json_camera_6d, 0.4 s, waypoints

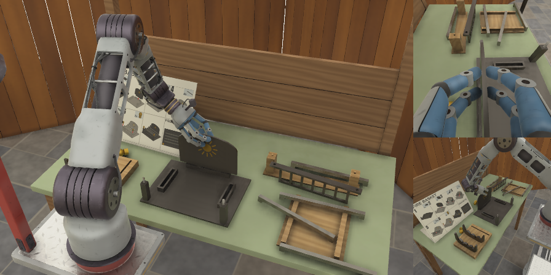R -2 4 1510, 72 69 8, -42 52 -75, 4, tips 18 -8 146, 18 13 147, -18 12 147, -18 -8 146. Base. Camera 1057, -4 -80 -59
{"arm": {"position": [-0.002, 0.004, 1.510], "rotation": [0.557, -0.505, -0.659, -0.416, 0.517, -0.748], "gripper": 0.004, "thumb": [0.018, -0.008, 0.146], "index": [0.018, 0.013, 0.147], "middle": [-0.018, 0.012, 0.147], "ring": [-0.018, -0.008, 0.146]}, "base": [0.000, 0.000, 0.000]}

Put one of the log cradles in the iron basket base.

{"arm": {"position": [-0.016, -0.037, 1.482], "rotation": [0.574, -0.520, -0.633, -0.372, 0.523, -0.767], "gripper": 0.028, "thumb": [0.018, -0.021, 0.146], "index": [0.018, 0.024, 0.146], "middle": [-0.018, 0.021, 0.147], "ring": [-0.018, -0.021, 0.146]}, "base": [0.000, 0.000, 0.000]}
